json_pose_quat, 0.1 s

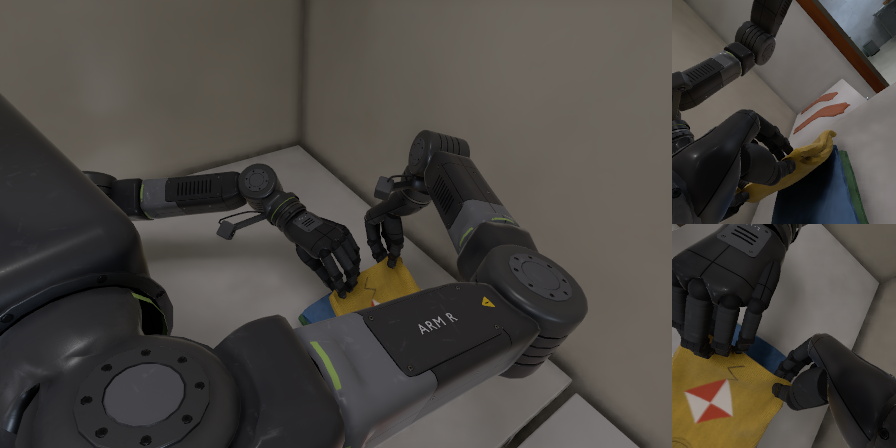R 507 -55 136, -12 -35 -93, 8 93 -36, 5, tips 16 37 125, 21 56 126, 4 57 126, -13 51 122, -28 53 109. L 391 -45 138, 9 -61 -78, 6 79 -61, 4, tips 15 -36 125, 21 -56 126, 4 -55 125, -12 -49 121, -28 -51 109. Base. Camera 2 -344 682, 59 49 -64, 68 -72 8
{"right": {"position": [0.507, -0.055, 0.136], "rotation": [0.053, -0.050, -0.981, 0.181], "gripper": 0.005, "thumb": [0.016, 0.037, 0.125], "index": [0.021, 0.056, 0.126], "middle": [0.004, 0.057, 0.126], "ring": [-0.013, 0.051, 0.122], "little": [-0.028, 0.053, 0.109]}, "left": {"position": [0.391, -0.045, 0.138], "rotation": [0.053, 0.015, 0.945, -0.324], "gripper": 0.004, "thumb": [0.015, -0.036, 0.125], "index": [0.021, -0.056, 0.126], "middle": [0.004, -0.055, 0.125], "ring": [-0.012, -0.049, 0.121], "little": [-0.028, -0.051, 0.109]}, "base": [0.000, 0.000, 0.000]}

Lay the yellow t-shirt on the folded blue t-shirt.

{"right": {"position": [0.507, -0.044, 0.126], "rotation": [0.048, -0.051, -0.978, 0.198], "gripper": 0.000, "thumb": [0.015, 0.040, 0.124], "index": [0.021, 0.055, 0.126], "middle": [0.004, 0.056, 0.125], "ring": [-0.013, 0.050, 0.122]}, "left": {"position": [0.392, -0.034, 0.127], "rotation": [0.052, 0.014, 0.942, -0.332], "gripper": 0.000, "thumb": [0.015, -0.039, 0.124], "index": [0.021, -0.054, 0.125], "middle": [0.005, -0.055, 0.125], "ring": [-0.013, -0.050, 0.121]}}
